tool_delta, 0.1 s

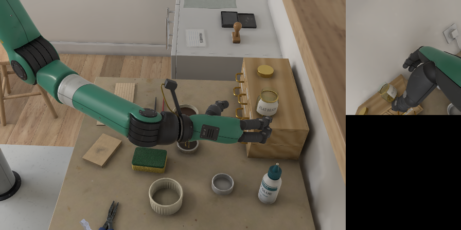R 179 649 663, 58 35 73, 79 -5 -61, 100, tips 21 -2 153, 30 118 155, 6 118 155. Camera 869, 0 70 71, 100 0 0

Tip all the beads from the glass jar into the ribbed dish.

R504500535495509506499t501500501i500500500m500500500
